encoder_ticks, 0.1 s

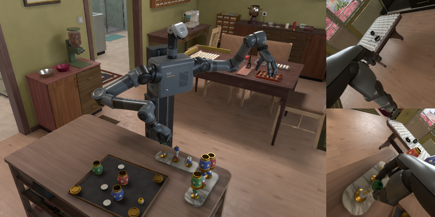R joints -19 68 3 140 72 -59 -13, 405 -251 126, 0 1 -100, 64 77 0, 9, tips 16 29 123, 25 64 124, 6 45 64, -13 42 57. L joints 0 77 47 120 85 -103 20, 422 462 445, 0 0 -100, -100 0 0, 96, tips 17 13 122, 29 -106 123, 6 -107 125, -18 -107 121. Torso joints 675. Camera 1442 -857 1020, -76 43 -49, 49 87 2
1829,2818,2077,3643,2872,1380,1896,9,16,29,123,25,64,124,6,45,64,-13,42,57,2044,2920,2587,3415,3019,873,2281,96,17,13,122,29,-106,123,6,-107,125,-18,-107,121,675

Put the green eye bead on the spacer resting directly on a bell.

1826,2816,2077,3642,2867,1382,1901,0,19,42,120,24,52,120,6,45,64,-13,42,57,2044,2920,2587,3415,3019,873,2281,96,17,13,122,29,-106,123,6,-107,125,-18,-107,121,675
